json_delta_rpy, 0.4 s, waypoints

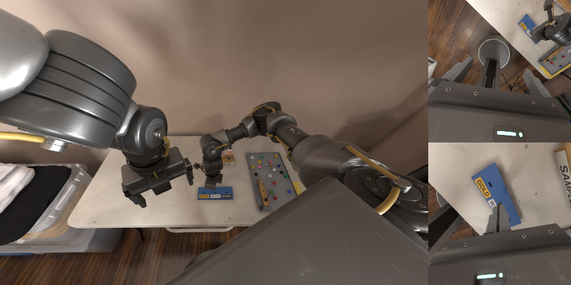R 422 -192 87, 0 0 -100, 75 -66 0, 2. L 317 -10 430, 0 0 -100, 0 -100 0, 110. Base. Camera 120 -38 779, 60 -32 -73, -47 -88 0

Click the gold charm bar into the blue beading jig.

{"right": {"position": {"x": 20.3, "y": 41.3, "z": -18.3}, "rotation": {"roll": 0.1, "pitch": -0.1, "yaw": 13.2}, "grip": 0.00}, "left": {"position": {"x": 0.2, "y": 0.2, "z": -0.1}, "rotation": {"roll": -0.1, "pitch": 0.0, "yaw": 0.0}}}
